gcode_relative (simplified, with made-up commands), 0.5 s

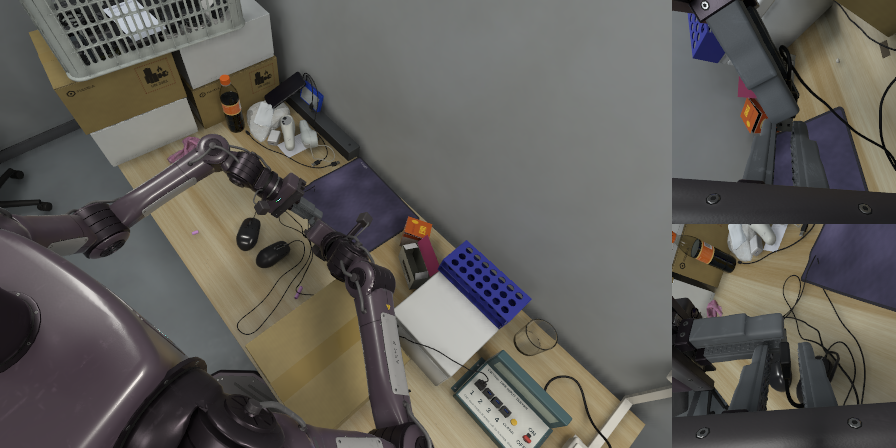R 545 -38 250, 49 65 -58, 19 -73 -65, 22. L 567 -14 245, 22 -77 -60, -43 48 -77, 11. Base. Camera 122 -309 1080, 46 24 -85, 51 -86 3

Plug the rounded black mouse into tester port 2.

T1 G91 G1 X0.0 Y0.1 Z-0.3 A0.0 B0.0 C0.0 S0.0
T2 G91 G1 X0.0 Y0.0 Z0.0 A0.0 B0.0 C0.0 S0.4
